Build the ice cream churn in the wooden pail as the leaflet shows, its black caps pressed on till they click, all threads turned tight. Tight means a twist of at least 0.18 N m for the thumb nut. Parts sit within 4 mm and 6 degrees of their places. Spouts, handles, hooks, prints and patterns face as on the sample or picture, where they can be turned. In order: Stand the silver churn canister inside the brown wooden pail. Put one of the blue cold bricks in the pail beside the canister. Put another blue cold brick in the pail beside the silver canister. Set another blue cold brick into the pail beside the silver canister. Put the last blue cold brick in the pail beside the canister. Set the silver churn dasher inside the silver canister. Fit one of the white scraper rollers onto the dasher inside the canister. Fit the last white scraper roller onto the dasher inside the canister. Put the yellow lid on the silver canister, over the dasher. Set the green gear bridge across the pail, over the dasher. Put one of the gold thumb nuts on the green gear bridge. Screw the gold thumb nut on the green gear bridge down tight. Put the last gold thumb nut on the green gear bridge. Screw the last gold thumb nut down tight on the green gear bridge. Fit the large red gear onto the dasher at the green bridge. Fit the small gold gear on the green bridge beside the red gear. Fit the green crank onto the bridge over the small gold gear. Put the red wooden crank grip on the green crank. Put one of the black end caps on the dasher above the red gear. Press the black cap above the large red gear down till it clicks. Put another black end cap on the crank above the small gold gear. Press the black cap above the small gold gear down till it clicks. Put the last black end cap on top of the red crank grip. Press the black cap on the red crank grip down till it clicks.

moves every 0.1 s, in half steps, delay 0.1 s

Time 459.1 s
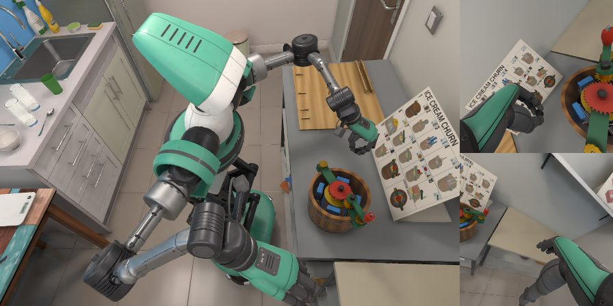C553 R506641277500600500595500468096t515488623i521606624m504606625r487607622l472604602e417647281 L585692382496600504407495536006t515464625i524443626m506443625r490457556l478458551e553652473

L487472381500506500500
L486474383500508500500
L486474383500508500500
L487474381500506500500e480476386
L487476384500506500500
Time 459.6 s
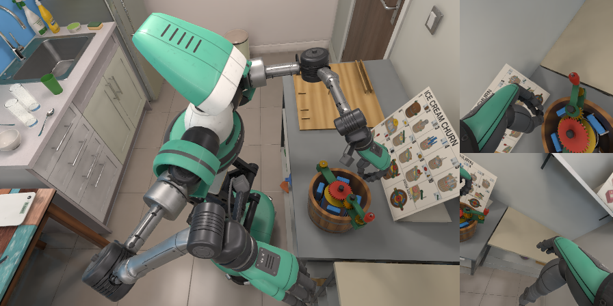C553 R505642277500600500595500468096t515488623i521606624m504606625r487607622l472604602e417647281 L582685352495600506409493541006t515464625i524443626m506443625r490457556l478458551e555649444

L489482391
L490494407499504501500
L494504429497504500500e468492432
L497510458
L501510482
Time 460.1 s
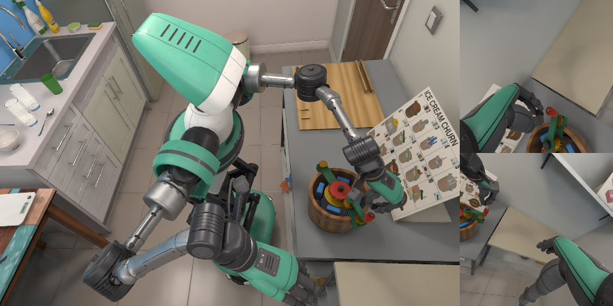C553 R505642276500600500595500468096t515488623i521606624m504606625r487607622l472604602e417647281 L580682326494600506411492545006t515464625i524443626m506443625r490457556l478458551e547645418

L503510497
L501504501500500500500
hold
hold
hold
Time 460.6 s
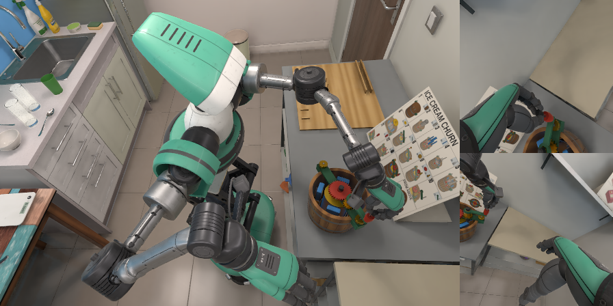C553 R506642277500600500595500468096t515488623i521606624m504606625r487607622l472604602e417647281 L580684324495600506411493545006t515464625i524443626m506443625r490457556l478458551e546645416

hold
L501500501
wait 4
L497500500500500497500
L497504500
L496508501500500497500
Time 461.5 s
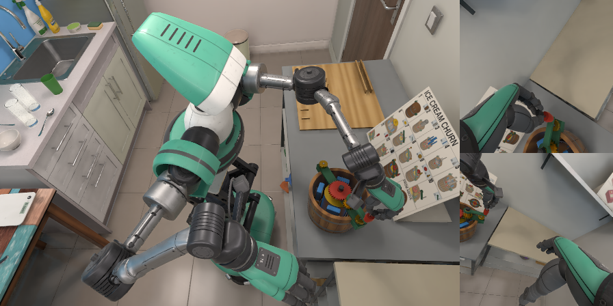C553 R505642277500600500595500468096t515488623i521606624m504606625r487607622l472604602e417647281 L580684324496600506411494545006t515464625i524443626m506443625r490457556l478458551e546645416

L496510501500500497500
L497510500
L499512501
L499512501
L501508501
